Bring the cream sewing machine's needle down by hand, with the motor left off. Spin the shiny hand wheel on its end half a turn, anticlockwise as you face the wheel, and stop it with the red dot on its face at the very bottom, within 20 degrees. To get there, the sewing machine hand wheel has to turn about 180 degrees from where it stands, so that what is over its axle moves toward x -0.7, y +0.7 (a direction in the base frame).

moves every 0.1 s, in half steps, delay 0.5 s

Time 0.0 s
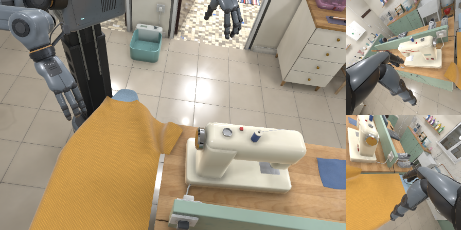C554 R437660373500600500562500422096t517487622i529606624m506607625r482607621e336626423 L552640451500600501436499577096t517513622i529394623m506393625r482393621e545640546

hold
R500506500 L500506500
R500518500e500518500 L500518500e500518500
R500536500e500536500 L500534500e500536500
R500548500e500544500 L500548500e499546502
R500552500e499542502 L500552500e500546504
R500548500e499544502 L500548500e499544502
R500542500e500546500 L500544500e500546500
R500534500e501546498 L499536502e500542496
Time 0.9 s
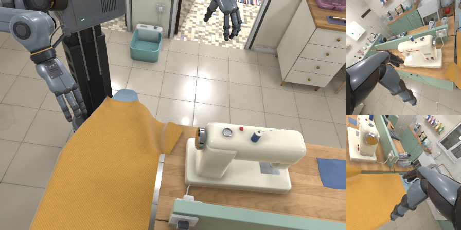C554 R437663373500600500562500422096t517487622i529606623m506607625r482607621e336627423 L552642451500600500436500577096t517513622i529394623m506393625r482393621e545642546

R500522500e501534498 L500522500e500530496
hold
L500500500
hold
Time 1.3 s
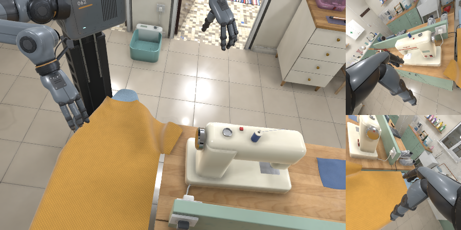C554 R437674373500600500562500422096t517487622i529606623m506607625r482607621e336636424 L552653450500600500436500577096t517513622i529394623m506393625r482393621e545652547

hold
hold
R512504499508508497500
R524506495516516494500 L500500500
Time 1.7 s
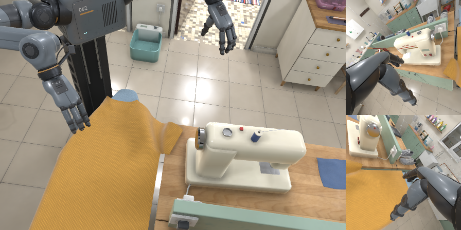C554 R437678373500600500562500422096t517487622i529606624m506607625r482607621e336643423 L552657450500600501436499577096t517513622i529394623m506393625r482393621e545658546

R536506494519520491500
R541510492525522489500
R542510495525524489500
R540510494525526489500
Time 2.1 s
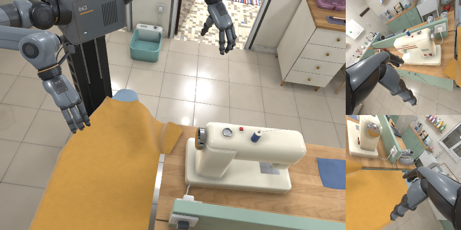C554 R437678373500600500562500421096t517487622i529606624m506607625r482607621e336643423 L552657451500600500436499577096t517513622i529394623m506393625r482393621e545658546

R539508496525526489500
R539510496525524487500
R540512494525524487500
R538512493525526489500
